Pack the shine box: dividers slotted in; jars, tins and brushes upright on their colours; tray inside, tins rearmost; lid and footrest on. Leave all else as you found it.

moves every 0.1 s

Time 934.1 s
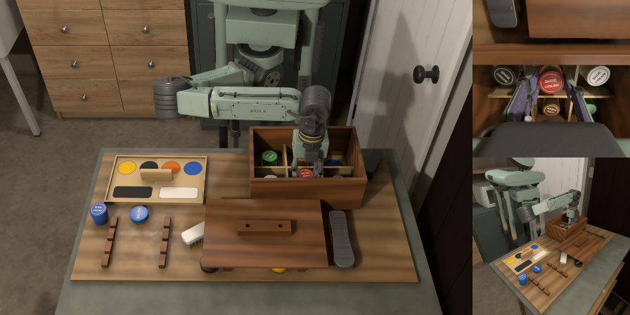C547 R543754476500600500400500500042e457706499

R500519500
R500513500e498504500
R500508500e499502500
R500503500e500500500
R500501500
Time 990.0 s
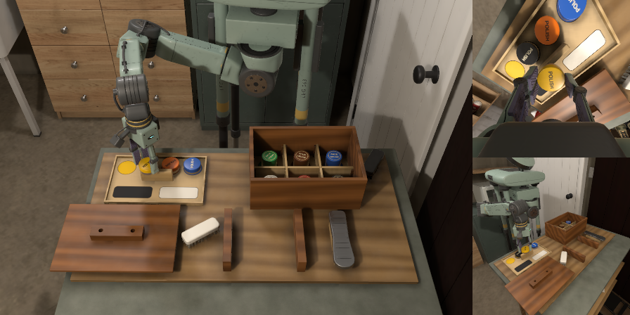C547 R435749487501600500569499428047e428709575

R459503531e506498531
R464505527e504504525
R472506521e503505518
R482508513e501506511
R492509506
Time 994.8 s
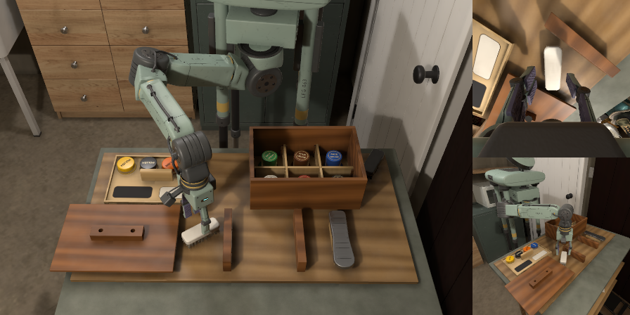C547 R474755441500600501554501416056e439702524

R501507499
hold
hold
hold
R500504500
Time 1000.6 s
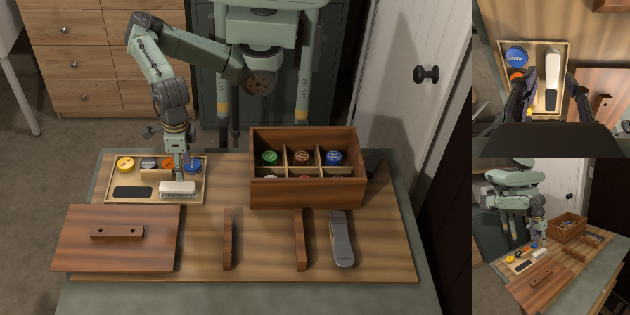C547 R462744477500600499502499400056e432697562

R542475509501491500500e500501484
R548481510500490500500e502499482
R550487510500489500500e506491483
R552491511500489500500e509487482
R554494511501489499500e506496473
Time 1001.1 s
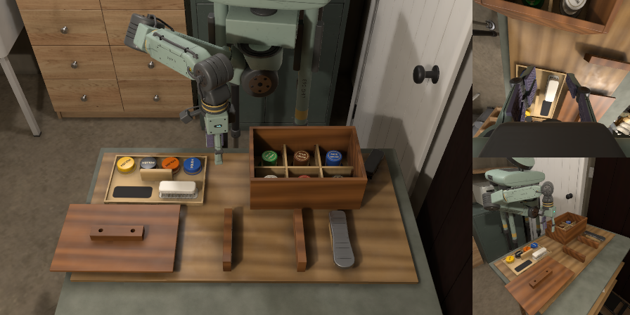C547 R487734482499600499521499402056e434693553

R552496511501489499500e505503465
R552498511500489499500e509498466
R554500511500489499500e513498461
R552500511500489499500e516501456
R552501511501489499500e520498456
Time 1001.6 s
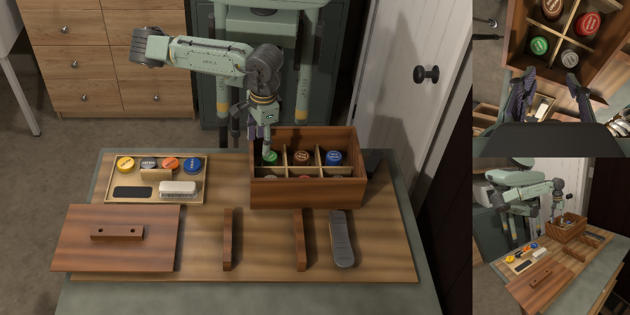C547 R516732488500600499540500408056e440692532

R552501511501489499500e525500453
R553500511500489500500e530500452
R554500510500488499500e536504449
R553500510500489499500e540502453
R552500511500489499500e544505454
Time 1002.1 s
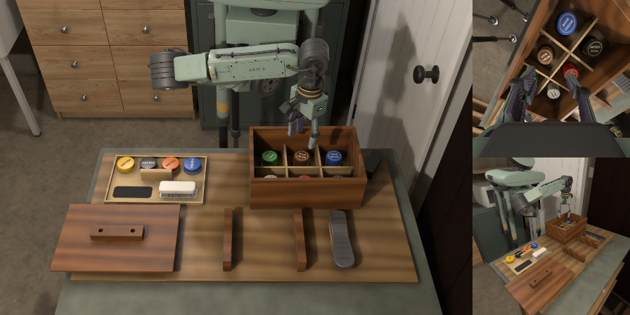C547 R544733494500600500559500419056e458692507

R552500511500489499500e548500461
R554501511500489499500e552502463
R553500510500489499500e555504468
R553500511500489499500
R552500511500489499500e557503479
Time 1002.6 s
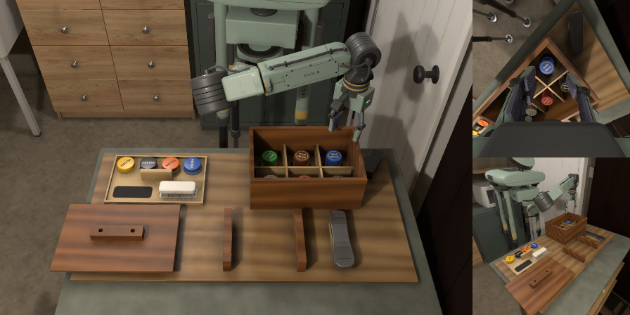C547 R573733500500600500574500433056e486692488

R551501511500489499500e558509480
R549510509500490499500
R541521507499491500500
R527534505499494499500
R513544503500497499500e509518492
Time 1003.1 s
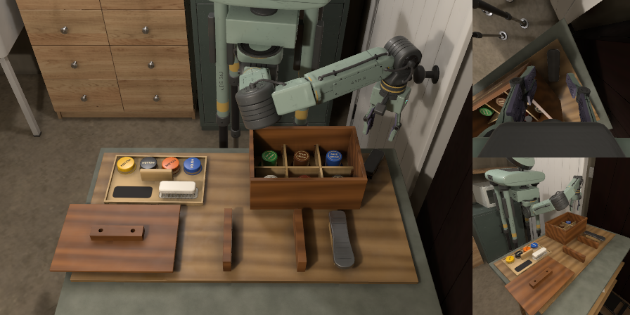C547 R596741505499600500584501446056e511698480

R504544500e500517493
R501534499e497513495
R500521500
R499511500
hold
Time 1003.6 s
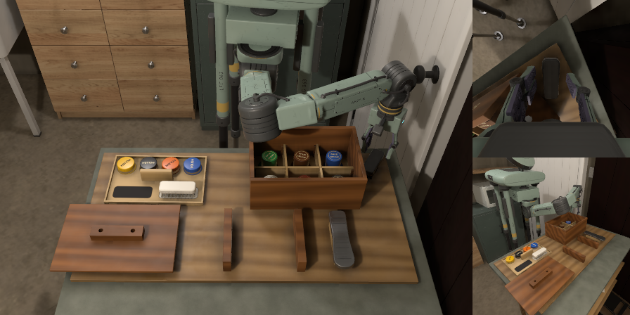C547 R597757505500600500585500447056e511704478

hold
hold
R500504500
R500509500500501500500
R500514500
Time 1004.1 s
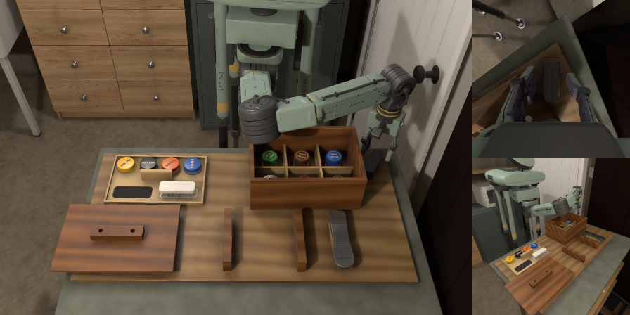C547 R597759505500600500584500446056e511705478

R500516500500501500460
R500514500500501500460
R500509500500500500460
R500504501500500500460
R500501500500500500460
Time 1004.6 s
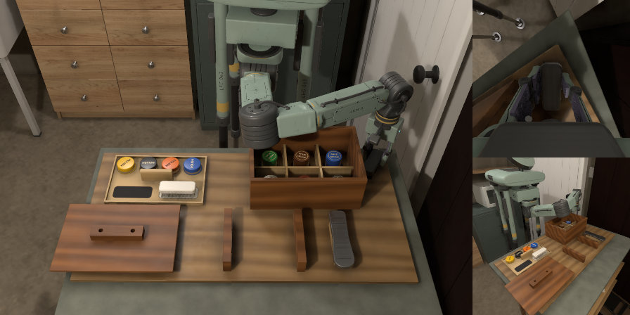C547 R597765505500600500584500446036e511708477

R500500500500500500464
hold
hold
hold
R500493500
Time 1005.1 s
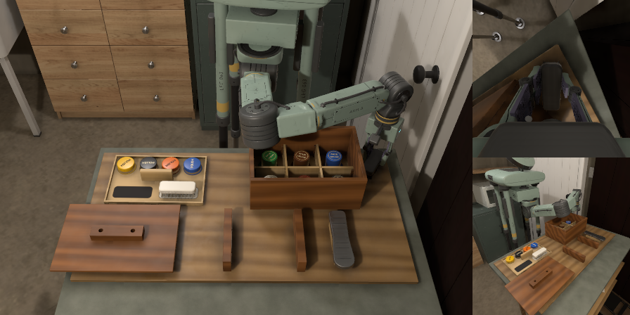C547 R597765505500600500584500446035e511708477

R500483500e498490503
R500469500e499483506
R500457500e500480507
R499449500e501478508
R498448500e500478509
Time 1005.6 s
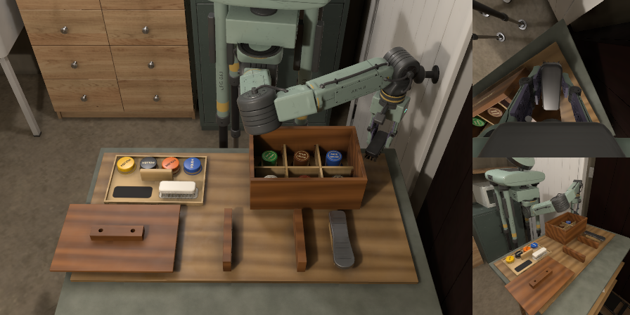C547 R597744505500600500584500446034e511699480

R490451498500502500500e492480510
R479457496500504500500e482484509
R464471493500506500500e467492507
R453485492500508501500e455499507
R449495491500509501500e451506507
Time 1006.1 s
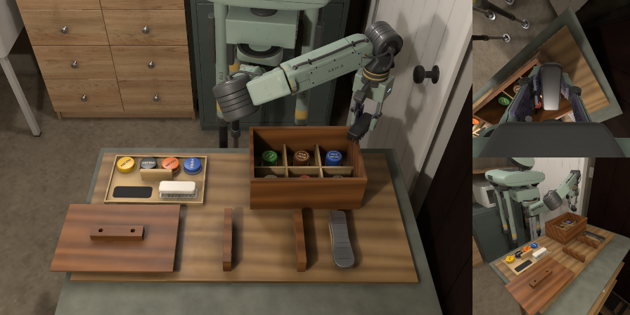C547 R580727502501600500578499437034e498693484

R448499490500509501500e449510509
R446501490500509501500e448512512
R446502491501509501500e449514515
R446502491500510501500e449514520
R446502490500510501500e447505532
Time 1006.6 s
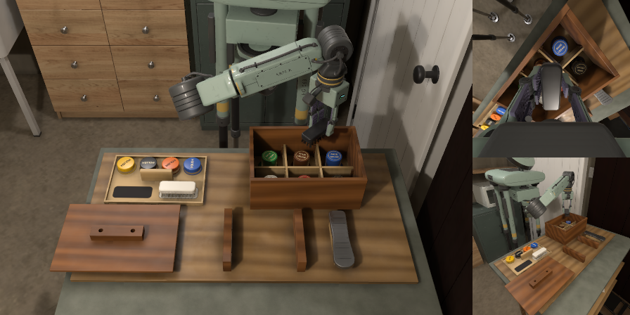C547 R551727497501600499566499425034e470700492

R446502490500510501500e447503538
R446502490500510501500e449500545
R446503490500509501500e454497551
R447502491501509500500e460500551
R448502491500509500500e466501551
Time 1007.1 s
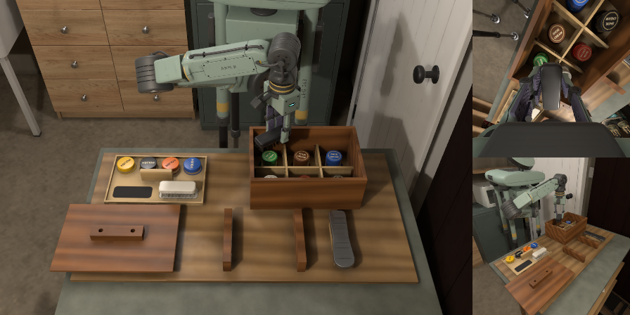C547 R522728492501600500552500414034e444701517

R447503490500509501500e471500552
R447503491500509501500e478496553
R447503491500510501500e482500548
R446504491500510501500e487498546
R447505490500509501500e490501539
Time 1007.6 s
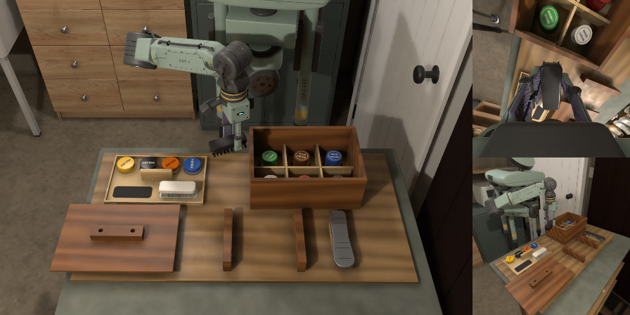C547 R493730487501600500536500407034e432701544

R448505490500509501500e493499536
R447506490499509501500e496498534
R448506490499509501500e496503526
R447507490500509501500e495509518
R448509490500509501500e499501516
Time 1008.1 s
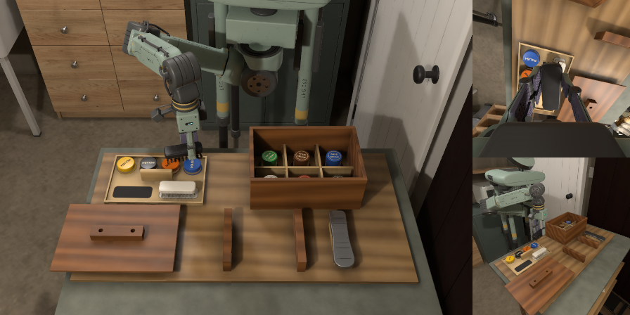C547 R464734483501600500520500402034e429703559

R448510490500510501500e502494516
R449511490499510501500e500500512
R449514490499509501500e497507506
R454518491500508500500e496511502
R459521491500507501500e496512499
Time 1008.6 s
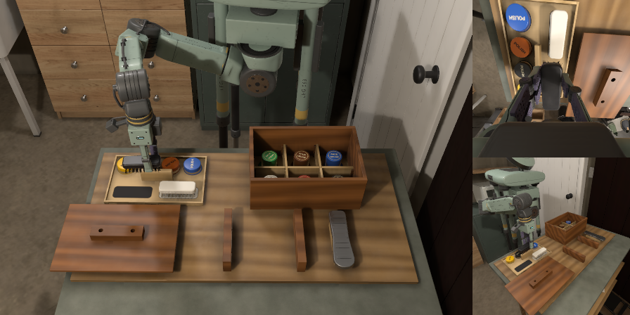C547 R437742478501600500503500400034e429704565

R469523492499505501500e496513499
R479524494499504501500e496512500
R489522497
R496516498
R500509499
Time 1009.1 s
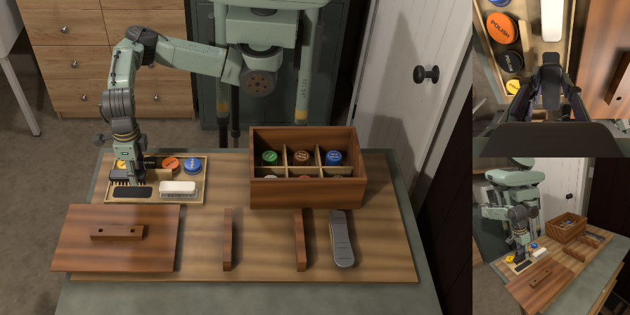C547 R429752477500600500498500400034e427711565

hold
hold
hold
R501507500500501500500
R501514499
R501520499
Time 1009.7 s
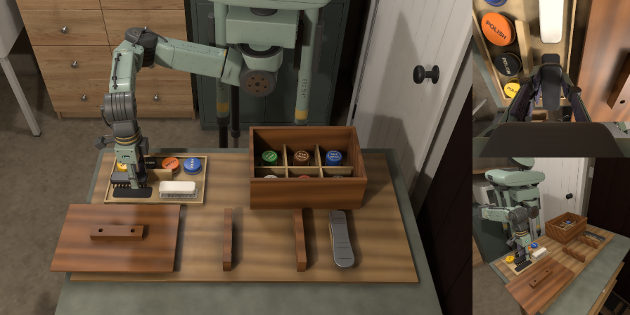C547 R430756476500600499497499400034e426713565

R501523500e498509502
R500519500
R500511500
R500504500
hold
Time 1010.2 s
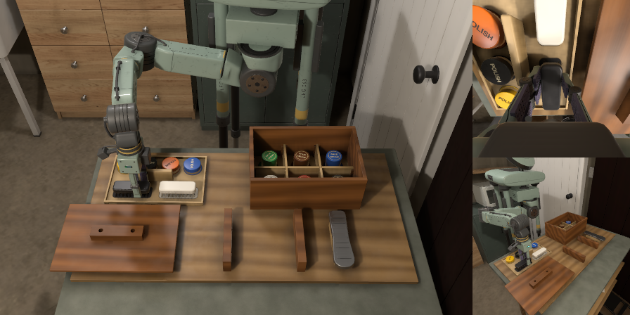C547 R430763476500600499497499400035e425716566

hold
R500501500500500500510
R500501500500500500506
hold
hold
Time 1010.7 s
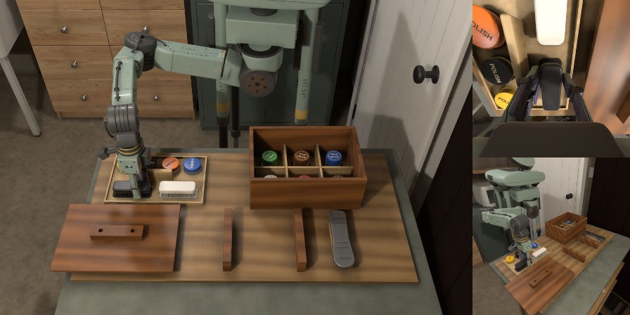C547 R430764476500600499497499400041e425716566

hold
hold
R500491500
R500482500500501500500
R500474501500503500500e503486498
R500472501501506500500e504483498
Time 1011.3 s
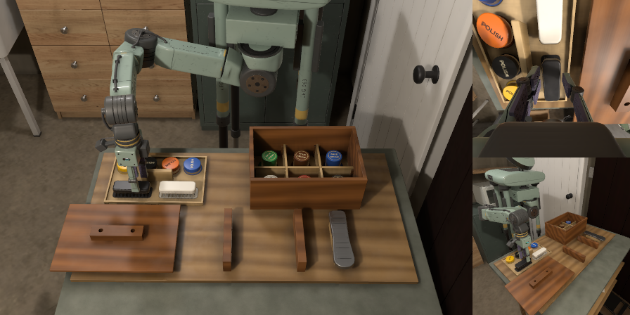C547 R430755477500600500494500400041e426713566

R501478501500511500500e504485499
R502486502500516500481e504487501
R502493503500518500500
R503495503500519500500
R503497502500519500500
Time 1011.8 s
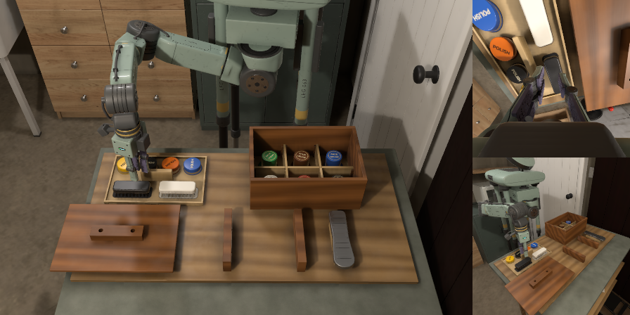C547 R431749478500600500464499407022e428707566

R502498502500519500500
R502498503500519499500e503492503
R502499503500520499500
R502499502500519500500
R502500502500519500500
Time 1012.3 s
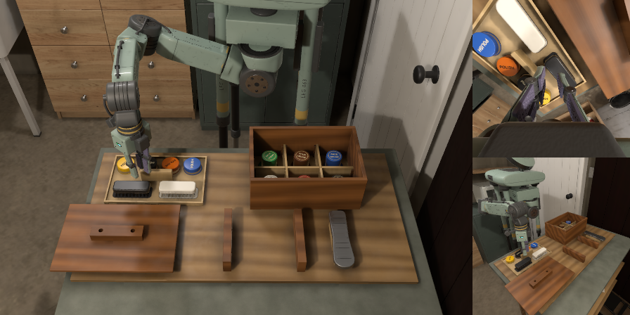C547 R432749479500600500433500425022e429704568

R503500503500519500500e503491503
R503500503500519500500
R502500502500519500500
R502500502500519500500
R502500502500519500500e504491503
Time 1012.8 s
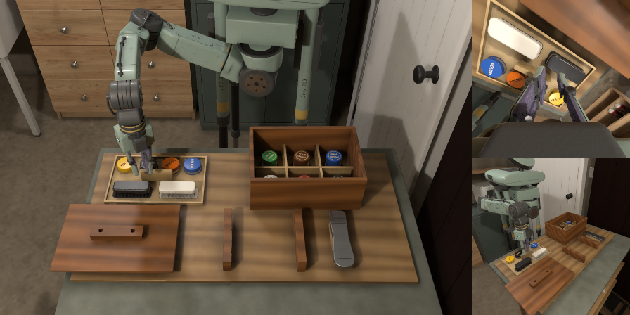C547 R433749480500600500411500454022e430700570

R503500503500519500500e501499502
R503500503500519499500e497508501
R502500502500519499500
R502500502500519500500
R503500503500519500500
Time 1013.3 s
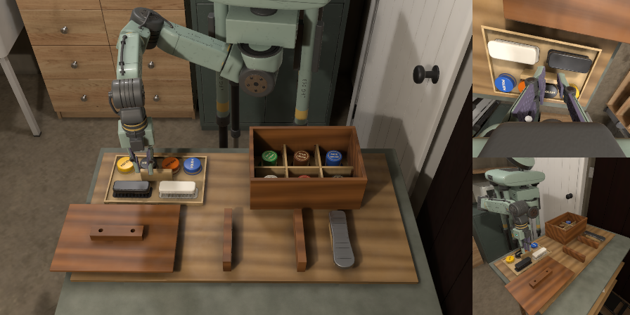C547 R435749482500600500401500489022e430700571

R502500503500519500500
R502500502500519500500e500501501
R502500502501519500500e497507500
R502500502500519500500
R502500503500519500500
